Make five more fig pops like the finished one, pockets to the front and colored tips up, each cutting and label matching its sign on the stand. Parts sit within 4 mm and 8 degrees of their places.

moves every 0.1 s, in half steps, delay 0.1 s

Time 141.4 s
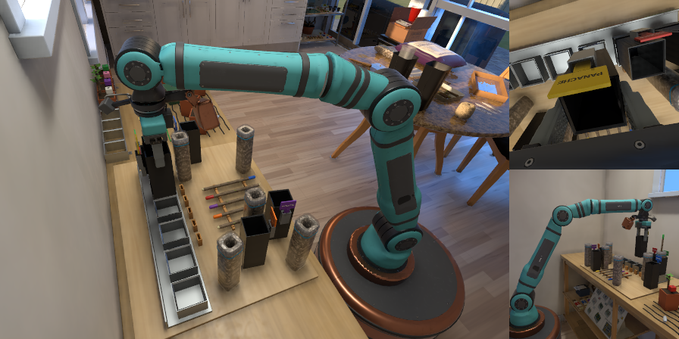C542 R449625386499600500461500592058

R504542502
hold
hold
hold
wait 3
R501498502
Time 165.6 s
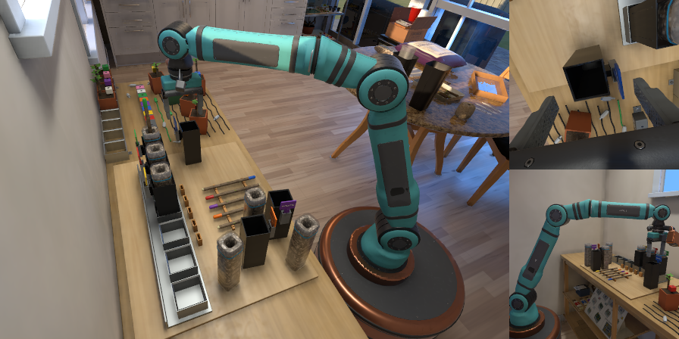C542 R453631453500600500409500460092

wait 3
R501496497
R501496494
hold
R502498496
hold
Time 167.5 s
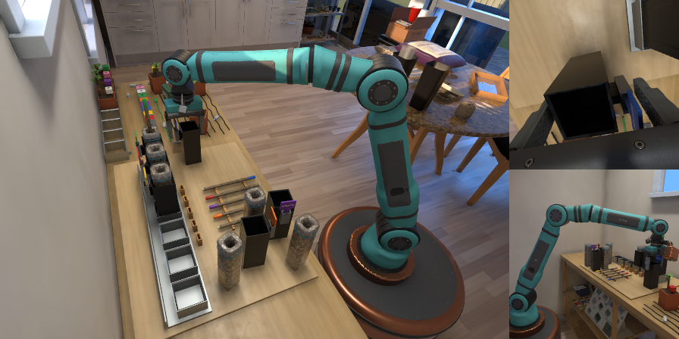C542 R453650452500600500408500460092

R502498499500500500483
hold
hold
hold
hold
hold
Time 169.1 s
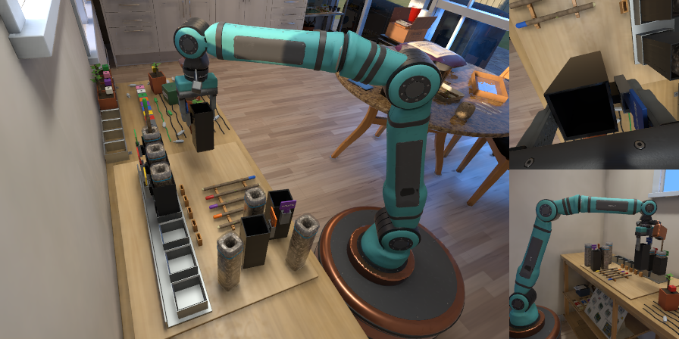C542 R469622438500600500408500460078

R546420394
R530424388
R510432379
R493440376
R475450373
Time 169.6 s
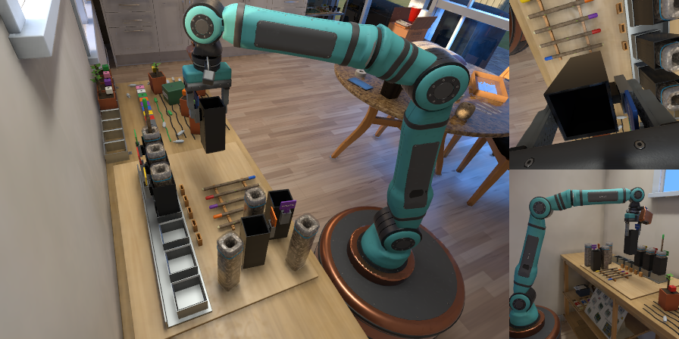C542 R476605414500600500408500461078

R463458374
R453468373
R445480376
R441494376
R438510383
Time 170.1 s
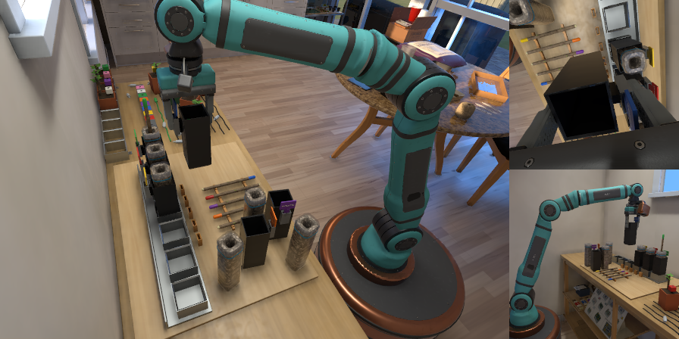C542 R467598386500600500408500461078

R444532396
R453552413
R469576441
R483594466
R494612487
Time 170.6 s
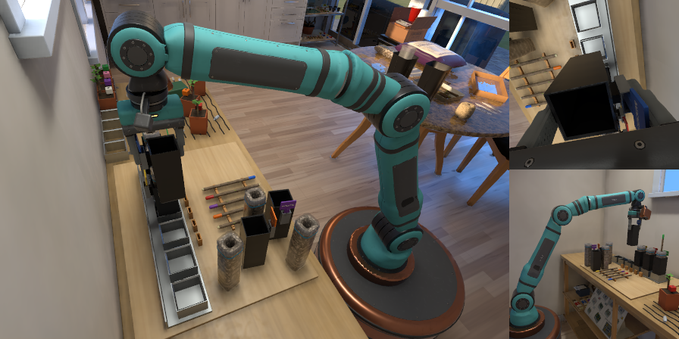C542 R456608365500600500408500461078

R501616497
R502602503
R501578502
R501542502
hold
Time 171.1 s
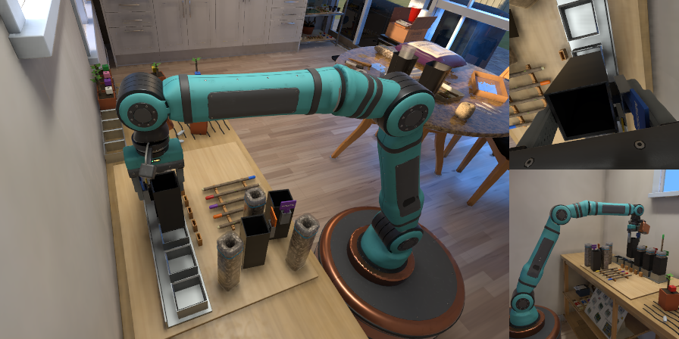C542 R456631364500600500408500461078

hold
R502496503500502500500
hold
hold
R501512502
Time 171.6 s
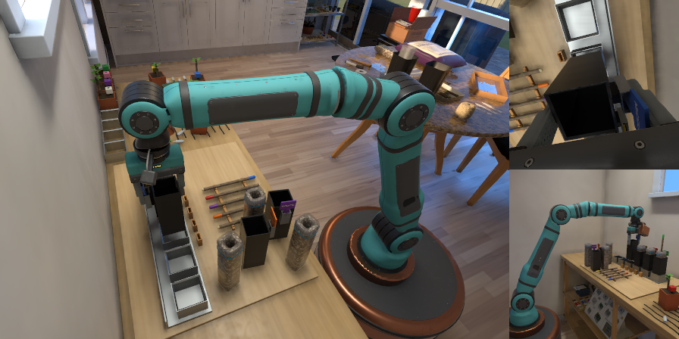C542 R456632364500600500408500461078

R501526502
R501540502
R501542502
R504544502
R502544503
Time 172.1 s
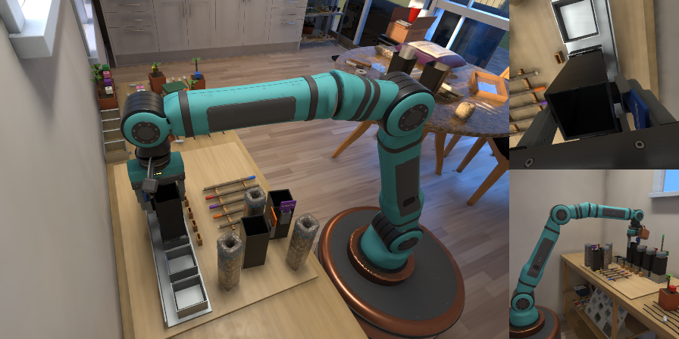C542 R456640364500600500408500461078

R502542503
R501538502
R503524501
R503510501500500500510
hold
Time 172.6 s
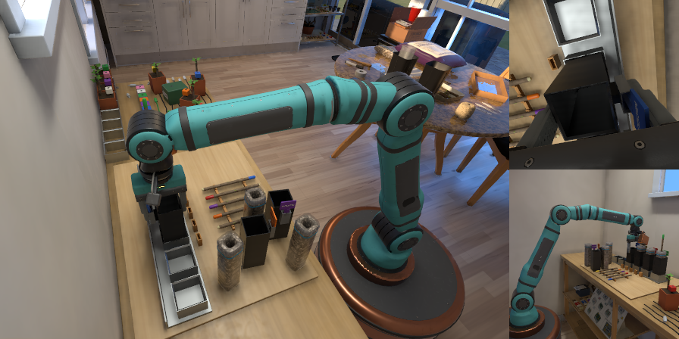C542 R456648365500600500408500461078

hold
hold
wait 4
R501498504
hold
hold
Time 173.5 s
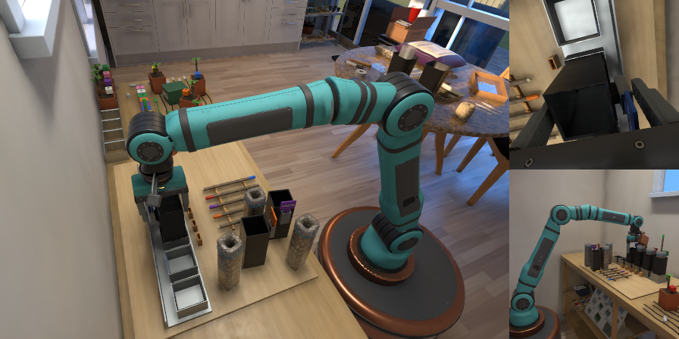C542 R456648365500600500408500461088

hold
hold
R504472502
R504446502
R503408501
R503392501
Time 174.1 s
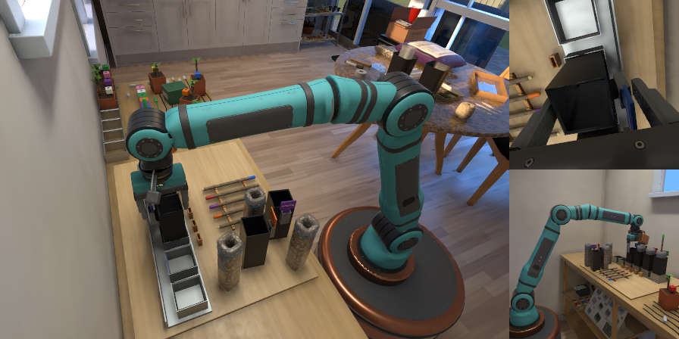C542 R456643365500600500408500461088

R504394502498498501500
R512412504500494500500
R533442507500482500500
R558464508500468500500
R591482512498452501500
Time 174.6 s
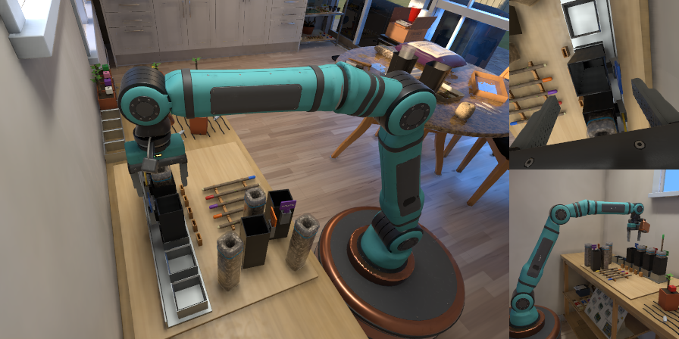C542 R459625365500600500410500456088

R616490517500438500500
R635496520500430500500
R639500519500426500500
R639506519500424500500
R639508519500424500504
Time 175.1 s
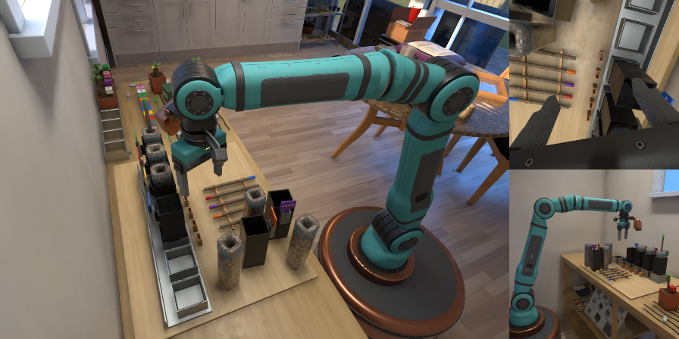C542 R485623369500600500442500418088

R639508519500424500500
R642508520500424500500
R636510519500426500500
R628510517500432500500
R605510515500444500500
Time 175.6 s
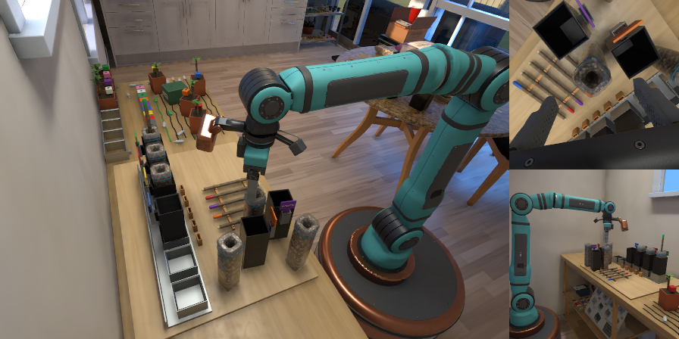C542 R515626374500600500497500400092

R581508511500456500500
R550518508499474498500
R527526504499486498500
R508524502
R503512501
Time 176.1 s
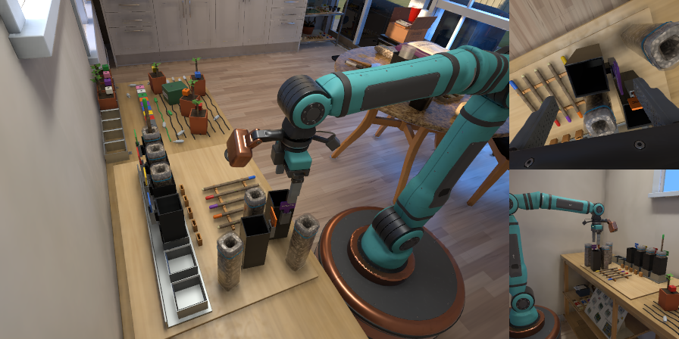C542 R529630376500600500523500403092

hold
hold
hold
R503520501
R503546501
R503572501
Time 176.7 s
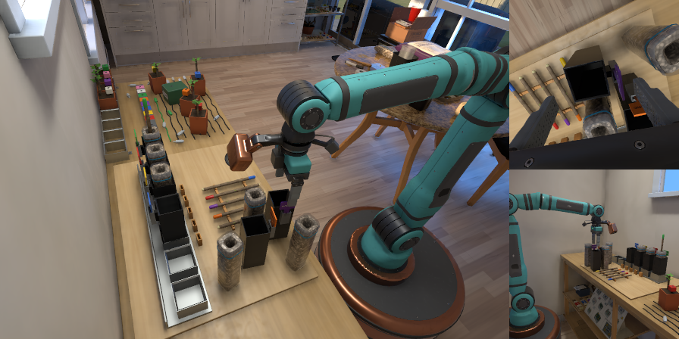C542 R529633376500600500523500403092

R500580500
R501574502
R501558502
R503534501
hold
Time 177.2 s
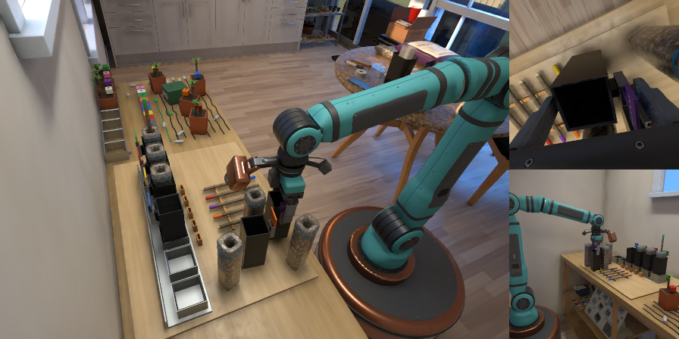C542 R529649376500600500523500403092

hold
hold
R501496502501500502483
hold
hold
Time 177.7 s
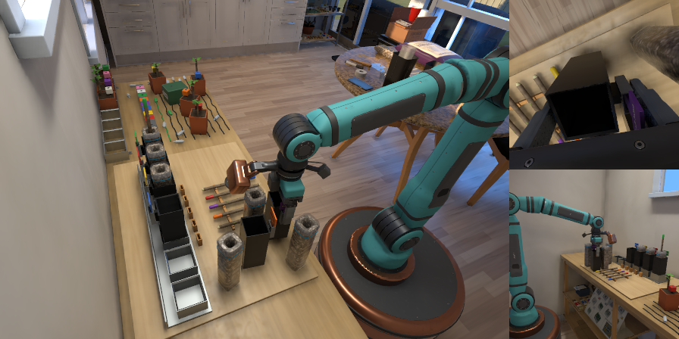C542 R529650376500600500524500403077

hold
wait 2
R502476499
R502450499
R503412501
R501386502
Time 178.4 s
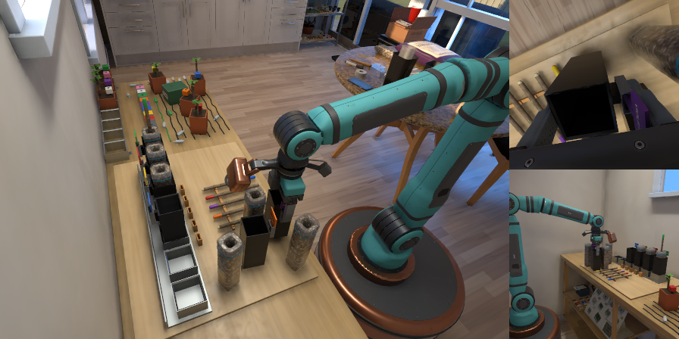C542 R529645375500600500523500403078

R501368502
R501364502
R503362501
R503364501
R502374499
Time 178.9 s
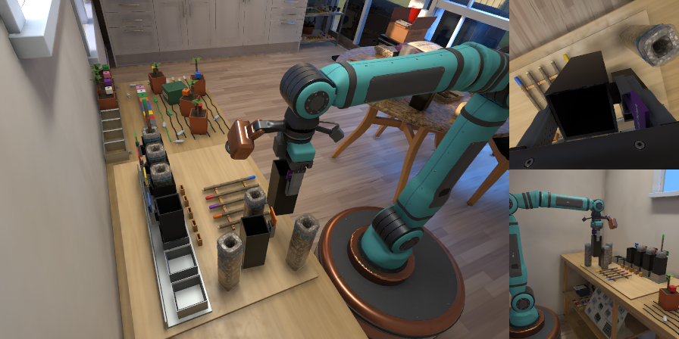C542 R529617376499600500523500403078

R497390499499502498500
R486416493499510498500
R466440484500522500500
R438466471500540500500
R413480459500554500500
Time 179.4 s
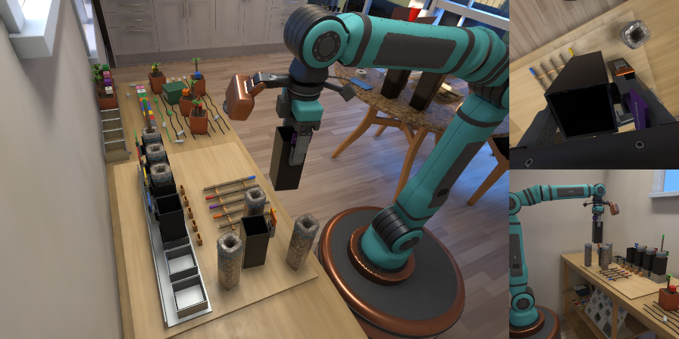C542 R526596374500600500515500401078

R394496450500566500500
R386506445500572500500
R383518445500574500500
R385526444500574500500
R385534444500572500500
